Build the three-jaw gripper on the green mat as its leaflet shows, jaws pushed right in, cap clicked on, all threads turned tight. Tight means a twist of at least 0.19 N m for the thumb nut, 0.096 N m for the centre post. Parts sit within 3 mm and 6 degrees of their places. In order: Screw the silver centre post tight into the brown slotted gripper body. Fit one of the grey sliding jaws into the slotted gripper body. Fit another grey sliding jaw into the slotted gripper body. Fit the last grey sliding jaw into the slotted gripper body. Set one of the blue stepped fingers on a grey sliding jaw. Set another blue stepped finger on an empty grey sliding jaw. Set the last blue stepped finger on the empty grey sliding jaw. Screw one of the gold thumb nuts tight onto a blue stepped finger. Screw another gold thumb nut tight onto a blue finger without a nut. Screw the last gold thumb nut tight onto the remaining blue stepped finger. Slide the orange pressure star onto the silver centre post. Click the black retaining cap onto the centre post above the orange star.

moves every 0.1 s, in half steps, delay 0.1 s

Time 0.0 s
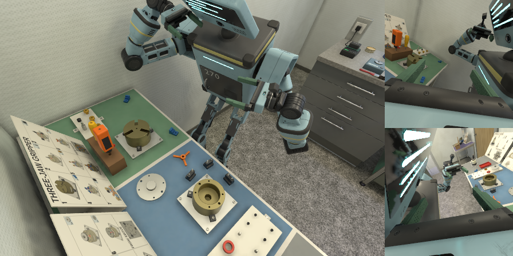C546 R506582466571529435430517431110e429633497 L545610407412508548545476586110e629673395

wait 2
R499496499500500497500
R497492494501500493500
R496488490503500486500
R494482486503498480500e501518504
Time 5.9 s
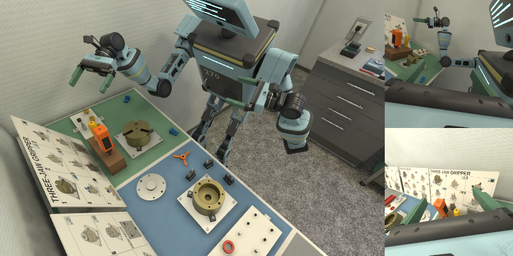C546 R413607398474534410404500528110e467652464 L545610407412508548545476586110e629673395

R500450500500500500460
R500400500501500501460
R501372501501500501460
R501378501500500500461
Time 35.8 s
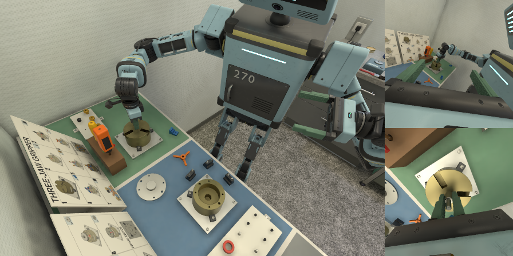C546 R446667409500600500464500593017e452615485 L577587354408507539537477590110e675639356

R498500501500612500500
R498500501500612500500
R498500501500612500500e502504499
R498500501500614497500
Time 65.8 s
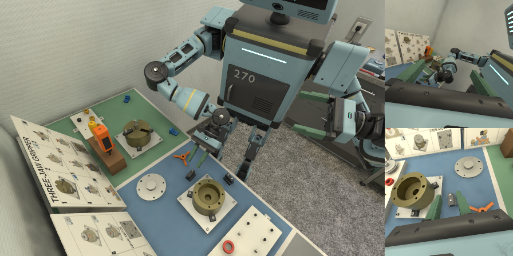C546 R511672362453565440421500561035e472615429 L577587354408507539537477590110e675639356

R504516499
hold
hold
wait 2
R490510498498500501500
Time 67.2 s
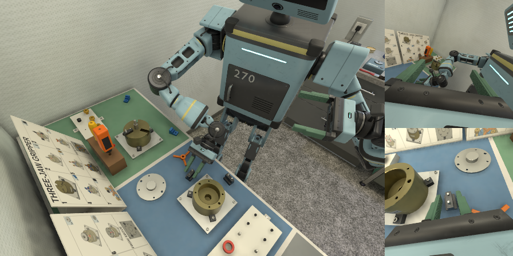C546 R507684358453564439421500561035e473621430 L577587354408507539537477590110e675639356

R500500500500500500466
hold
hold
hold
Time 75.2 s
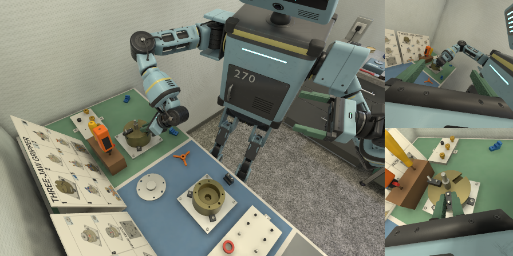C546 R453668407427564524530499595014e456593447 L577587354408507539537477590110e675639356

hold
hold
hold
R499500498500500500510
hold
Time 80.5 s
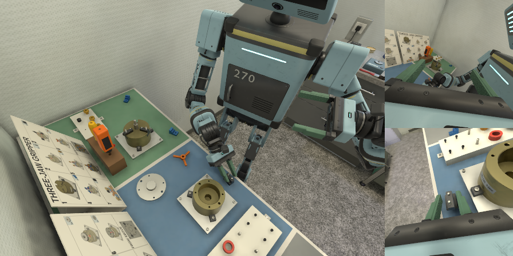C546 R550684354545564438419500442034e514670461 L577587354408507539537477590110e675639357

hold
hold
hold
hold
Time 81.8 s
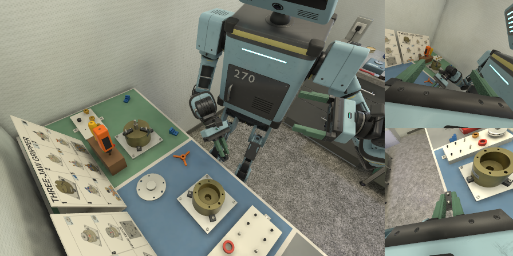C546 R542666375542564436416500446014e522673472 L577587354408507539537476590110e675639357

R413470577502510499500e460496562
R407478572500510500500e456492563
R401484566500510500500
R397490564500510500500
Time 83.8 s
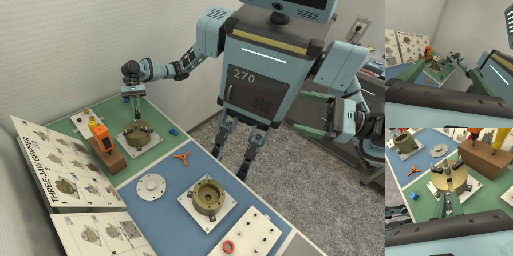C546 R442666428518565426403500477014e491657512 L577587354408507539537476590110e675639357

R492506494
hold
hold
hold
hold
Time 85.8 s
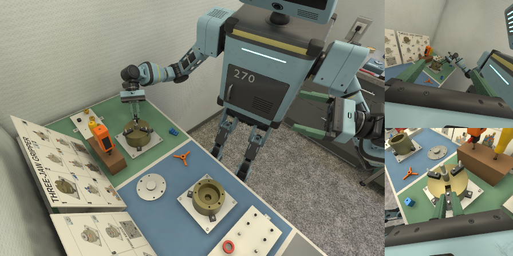C546 R443667422516564425403498477014e490658509 L577587354408507539537477590110e675639357

R504498489
R504498489
R504498489
R504498489
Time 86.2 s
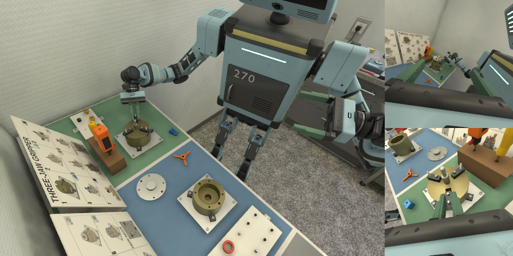C546 R443667419516564425403498477014e490658508 L577587354408507539537477590110e675639357

R504498489
R504498489
R504496489
R504496489
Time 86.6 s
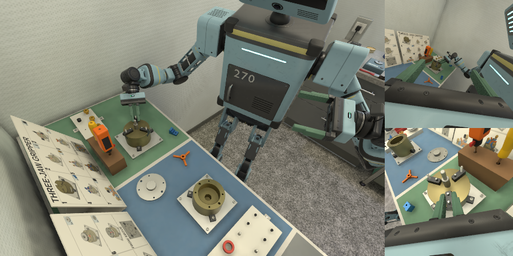C546 R444667417516564425403498477014e489659506 L577587354408507539537477590110e675639357

R504496489
R501498502
hold
hold
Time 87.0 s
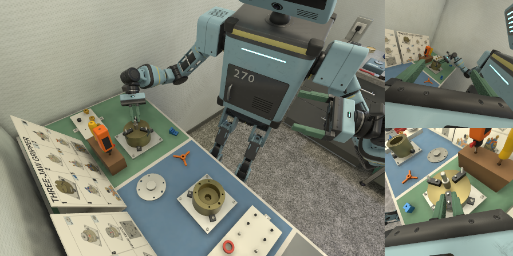C546 R444667416516564425403499477014e489659506 L577587354408508539537477590110e675639357

hold
hold
hold
R502498499500500500510
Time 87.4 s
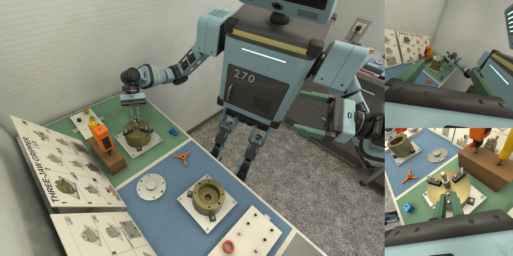C546 R444667416516564425403498477014e489659506 L577587354408507539537477590110e675639357

hold
hold
hold
R500500503500498500500
R496488508502492506500
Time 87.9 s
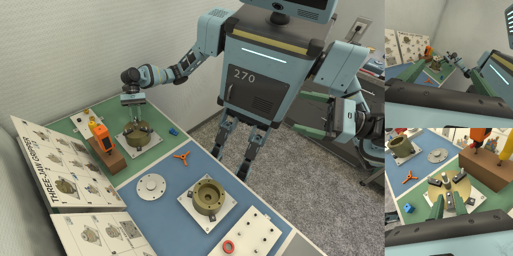C546 R444667416516564425403498477024e489659506 L577587354408507539537476590110e675639357

R493476516507484512500
R486474533516468526500
R477482548522452536518
R473496559526438541500
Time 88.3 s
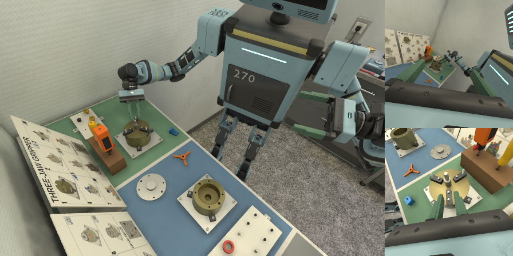C546 R442663421519572434409488460027e480651509 L577587354408507539537477590110e675639357

R471506568530430543500
R471510571532422539500
R469510570531418531500e444416517
R468512571529416525500e446408516
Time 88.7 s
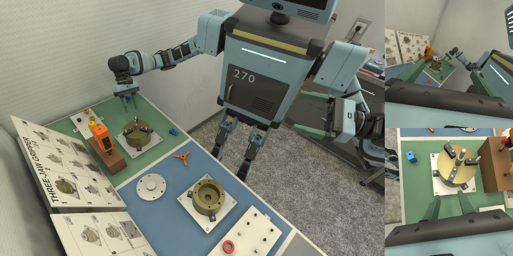C546 R437664434523588459442479421042e471639513 L577587354408507539537477590110e675639357

R466512572529416520500e451402512
R467514574530414511500e461424496
R469512572529414504500
R471516571529412497500
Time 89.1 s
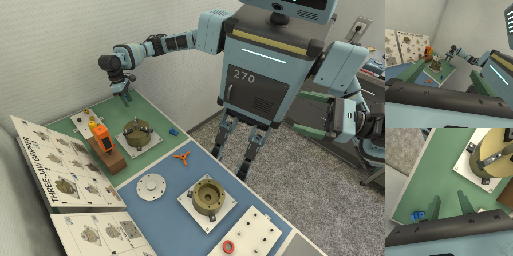C546 R429667451524597500511498401042e459619513 L577587354408507539537477590110e675639356

R468516571529412491500
R468518571532414482500
R468520568532416476500e488496466
R470524564531422472500e486484470
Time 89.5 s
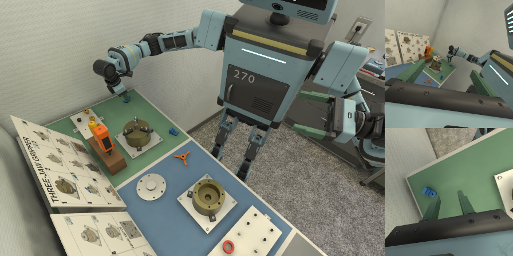C546 R422671466522591536568513428042e456618507 L577587354408507539537477590110e675639356

R470524561530430470500e487484472
R475530552525442471500e493500472
R481530539521454475500e498512476
R488528526514470483500e500514482
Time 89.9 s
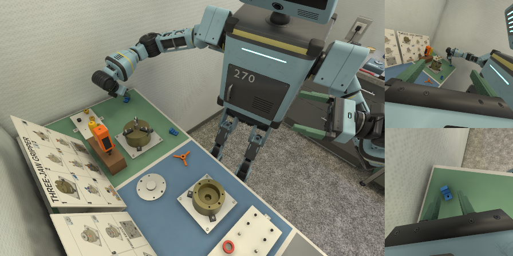C546 R417675477517578560594506465042e455616502 L577587354408507539537477590110e675639357

R493522514508484491500
R497510505503492497500
R498504501502498499500
hold
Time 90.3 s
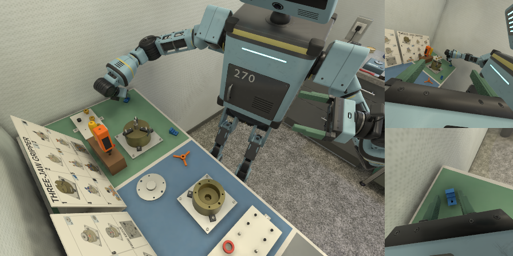C546 R415680481514572568598500480042e455618500 L577587354408507539537476590110e675639357

hold
R502500499
hold
hold
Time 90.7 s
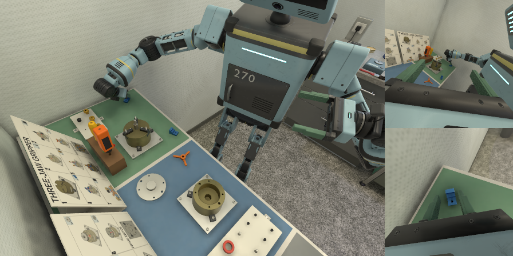C546 R415680481514572568598500480042e455618499 L577587354408507539537477590110e675639357

hold
R505518509
R507534518498502501500
R507538521
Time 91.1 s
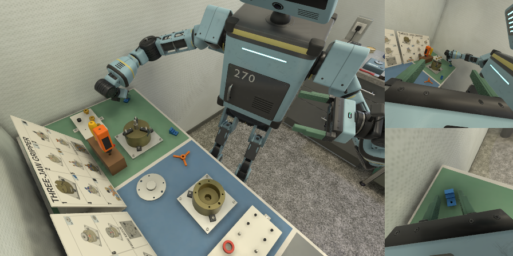C546 R415683482514572568598500480042e455619500 L577587354408507539537477590110e675639357

R504530515
R502518506
hold
R500500500
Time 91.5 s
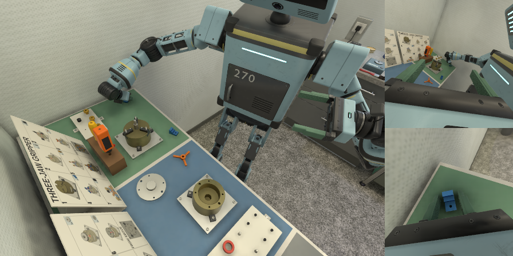C546 R416688485515572567598500479042e456620501 L577587354408507539537477590110e675639357

R500500500500500500460
R500500500500500500460
R500500500500500500464
hold
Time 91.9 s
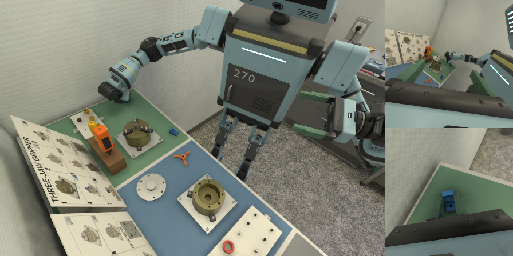C546 R416688485515572567598500479024e456620501 L577587354408507539537477590110e675639357

hold
hold
R503478495498506504500
R507456484493516511500
R514440467485532520500
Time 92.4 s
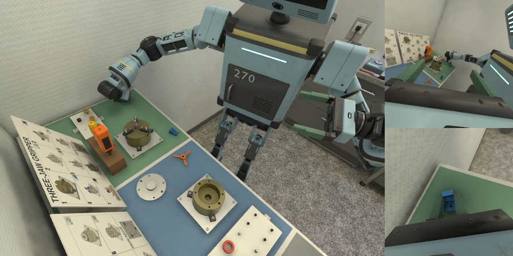C546 R416685484515574566597502476024e456620502 L577587354408507539537476590110e675639357

R523436452479546528500
R527442439474562532500
R529452429471574534500
R531462425470582530500
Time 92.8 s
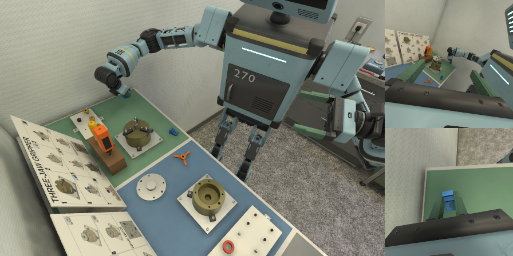C546 R421672473519586547579515441024e455612508 L577587354408507539537477590110e675639357

R531468422471584524500
R531474422470586517500e501466523
R530476423471586511500e502460524
R530476420471588506500
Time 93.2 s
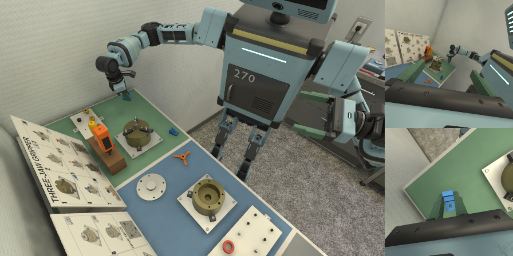C546 R429665455522597511520506402024e456604515 L577587354408507539537476590110e675639357

R530476420470588501500
R531480422471588493500
R529480422470586486500
R527482423469584479500
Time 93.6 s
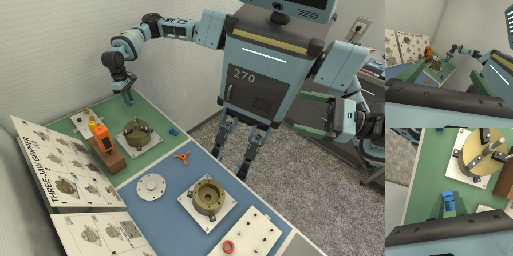C546 R435661440522596481465490407024e457598518 L577587354408507539537477590110e675639357

R527484423469582471500
R527486426469580469500
R525488430472572466500
R521492441475560466500
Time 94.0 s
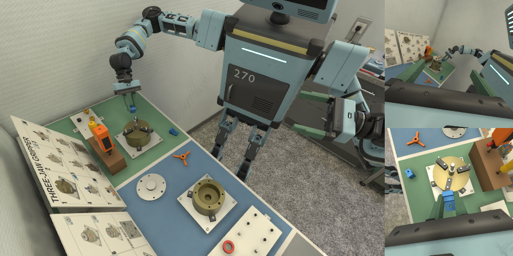C546 R442658425519584450417487446024e458592521 L577587354408507539537477590110e675639357

R516496453479546471500
R511500470483532480500
R507502484491518489500
R504500492496508495500
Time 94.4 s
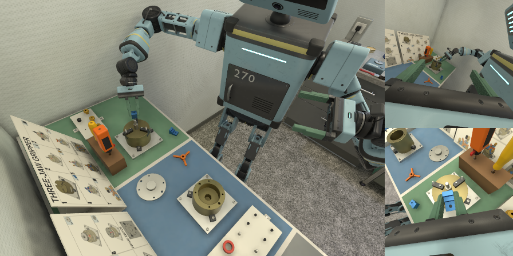C546 R445657416516573433403499476024e458591521 L577587354408507539537477590110e675639357

R502500496
hold
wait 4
R500502500
R500506500499500498500
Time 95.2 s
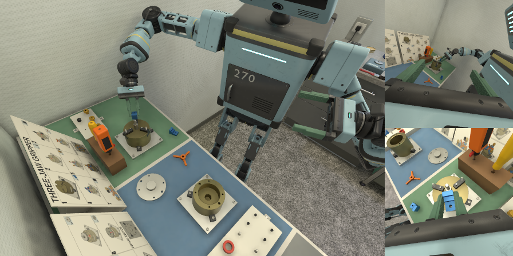C546 R445657415516572433403499477024e458592521 L577587354408507539537477590110e675639357

R500510500
R500512500499500498500
R500512500499500498500
R500510500
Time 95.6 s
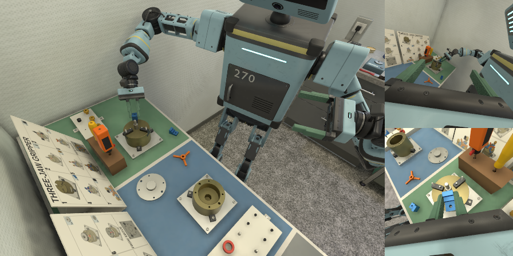C546 R445659415517571432403500477024e458593521 L577587354408507539537477590110e675639357

R500510500
R500510500
R500512500
R500510500
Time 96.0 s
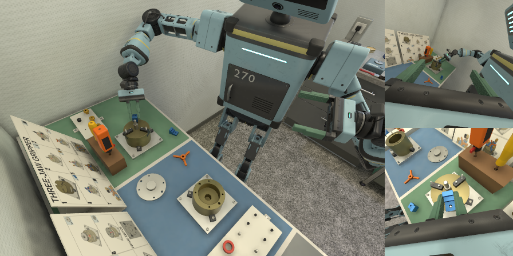C546 R445662415517571432403501477024e458595521 L577587354408507539537477590110e675639357

R500510500
R500510500
R501512502
R500512500
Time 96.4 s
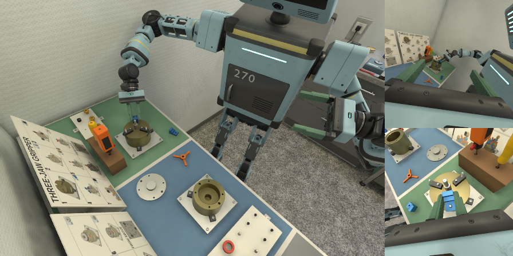C546 R445664415517571432403501477024e458596520 L577587354408507539537477590110e675639357

R500510500
R500516500
R500518500
R498500501
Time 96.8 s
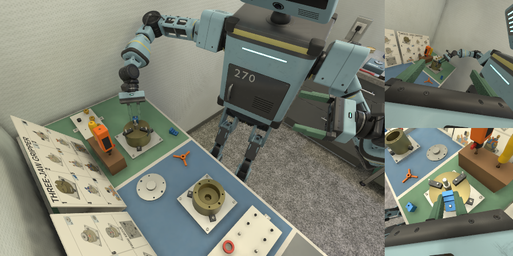C546 R445664415517571431403500477024e458597520 L578587354408507539537477590110e675639357

hold
hold
R500500500
hold
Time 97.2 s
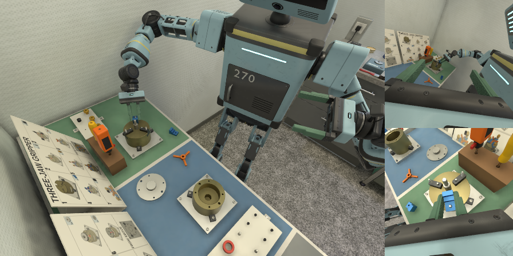C546 R445664415517571432403501477024e458596520 L577587354408507539537476590110e675639357

hold
R500500500500500500510
R500500500500500500508
hold
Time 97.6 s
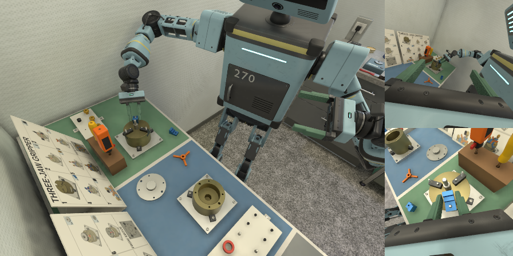C546 R445664415517571432403501477033e458597520 L577587354408507539537477590110e675639357

hold
R503490500
R507472499502496499500
R523458502503486500510
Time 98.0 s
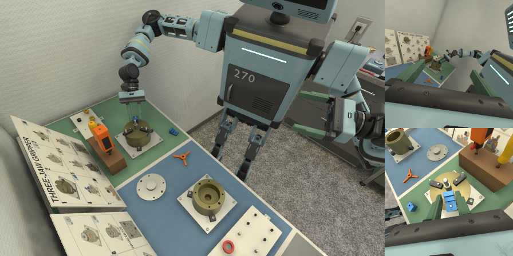C546 R446662415518571432403501476032e458595521 L577587354408507539537477590110e675639357

R548456507504470502500
R577472512505454503500
R600496514505440503500
R608526517504432502500
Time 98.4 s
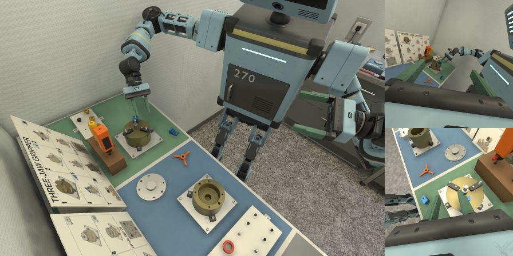C546 R458656417532574441412500452042e458592521 L577587354408507539537477590110e675639357

R606548519502432499500
R596566516500440497500
R580576515499450496500
R559574511499464496500
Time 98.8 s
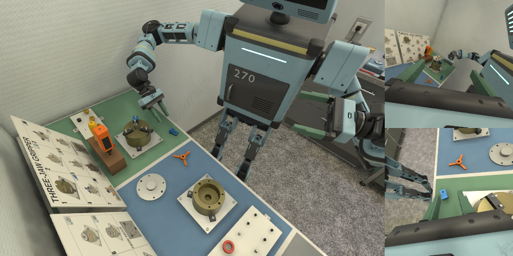C546 R481669421558573464447501415042e458611515 L577587354408507539537476590110e675639357

R538564508497478497500
R519550505499488498500
R508534504500494500500
R504518502
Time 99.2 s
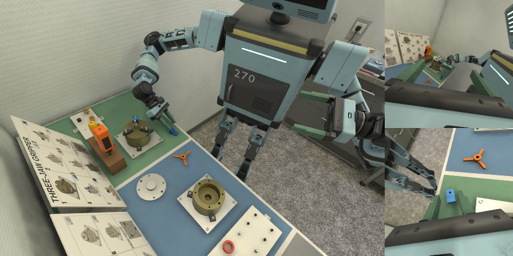C546 R486679423563572470457500410042e459618513 L577587354408507539537477590110e675639357

hold
hold
hold
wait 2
R503518495500498500500
